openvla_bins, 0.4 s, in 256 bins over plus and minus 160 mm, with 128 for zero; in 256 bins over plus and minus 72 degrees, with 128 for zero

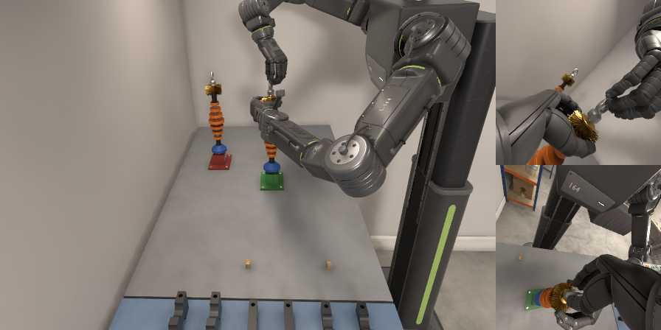R 77 -260 1061, -11 78 61, 72 49 -49, 17, tips 13 25 104, 17 54 105, 3 54 105, -10 54 102, -23 56 92. L 68 -196 1083, 48 -37 79, 88 21 -43, 49, tips 13 -8 105, 18 -70 105, 3 -70 106, -10 -70 102, -24 -67 92. Base. Camera 663, -4 -87 -49

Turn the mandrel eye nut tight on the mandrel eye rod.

127 135 133 127 111 119 52 128 128 128 128 128 128 128 128 128 128 128 128 128 128 128 128 128 128 128 128 128 108 128 128 128 128 128 128 128 128 128 128 128 128 128 128 128 128 128 128
